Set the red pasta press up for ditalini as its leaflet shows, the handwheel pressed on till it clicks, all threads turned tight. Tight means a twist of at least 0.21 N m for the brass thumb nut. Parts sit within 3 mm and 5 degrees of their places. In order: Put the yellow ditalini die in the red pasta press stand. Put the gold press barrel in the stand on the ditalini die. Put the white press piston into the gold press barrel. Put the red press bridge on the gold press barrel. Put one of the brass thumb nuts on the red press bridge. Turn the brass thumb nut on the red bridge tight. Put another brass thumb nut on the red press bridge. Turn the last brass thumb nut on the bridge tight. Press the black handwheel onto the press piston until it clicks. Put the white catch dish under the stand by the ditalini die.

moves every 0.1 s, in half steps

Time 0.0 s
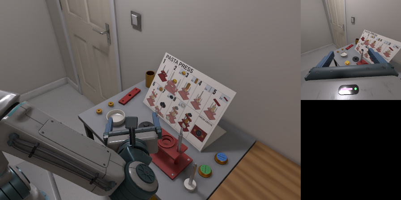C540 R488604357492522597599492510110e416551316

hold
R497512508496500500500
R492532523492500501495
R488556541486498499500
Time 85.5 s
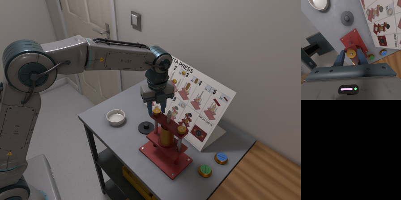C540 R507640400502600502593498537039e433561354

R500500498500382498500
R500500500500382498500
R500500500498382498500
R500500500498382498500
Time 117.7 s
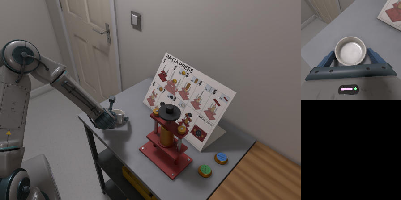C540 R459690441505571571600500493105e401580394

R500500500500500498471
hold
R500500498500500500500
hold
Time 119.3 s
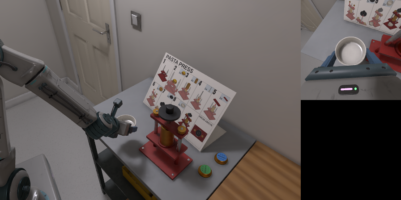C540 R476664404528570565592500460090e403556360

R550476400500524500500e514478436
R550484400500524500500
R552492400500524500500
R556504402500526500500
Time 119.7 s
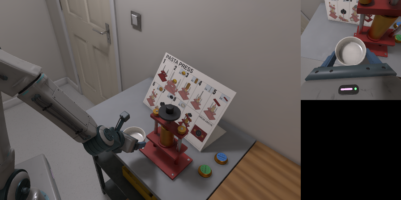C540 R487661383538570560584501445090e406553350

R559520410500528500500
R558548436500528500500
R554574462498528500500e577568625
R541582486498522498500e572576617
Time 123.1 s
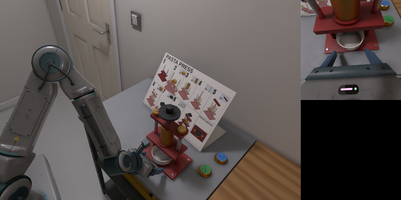C540 R505687376551571549569500428092e431578384

R500500500500500500460
R500500500500500500479
hold
hold
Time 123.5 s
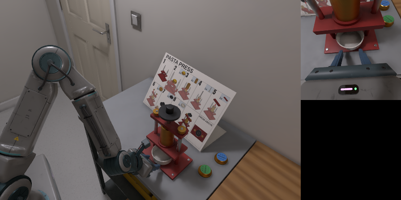C540 R505687376551571549569500428050e431578384

R507500505
R513500513
R518500516
R516500514
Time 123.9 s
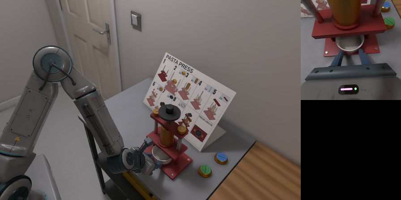C540 R508687379551571549569500428050e431578384

R516500514
R514500515
R511500511
hold
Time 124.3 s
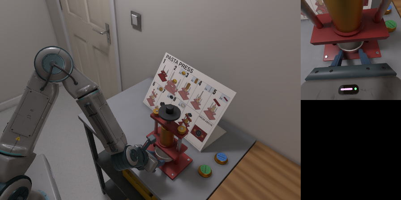C540 R510687381551571549569500428050e432579385

hold
hold
R487492487
R475482476
R469458471
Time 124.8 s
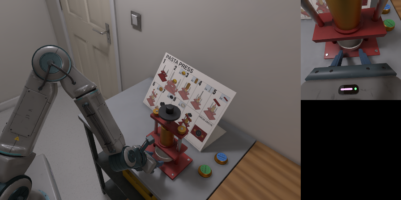C540 R508686379551571549569500428050e431577383

R473438473e457440448
R478426478e445434435
R482428482500500500540e444438427
R489444489500500500540
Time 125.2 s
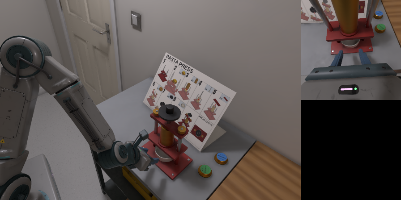C540 R503672374551571549569500428052e420564370

R493460493500500502540
R498480496500500502517
R498492498500500500500
R500500500
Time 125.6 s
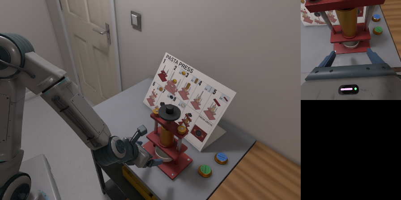C540 R502666373551571549569500428100e416559363

hold
hold
hold
hold
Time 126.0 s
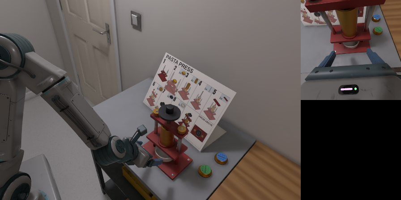C540 R502667373551571549569500428100e416559363

hold
hold
hold
hold
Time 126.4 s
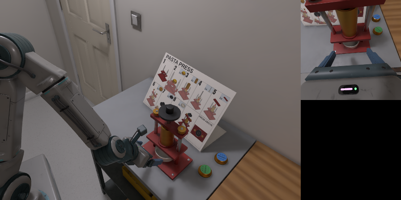C540 R502667373551571549569500428100e416559363

hold
hold
hold
hold
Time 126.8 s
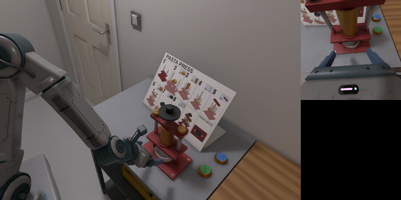C540 R502667373551571549569500428100e416559363

done
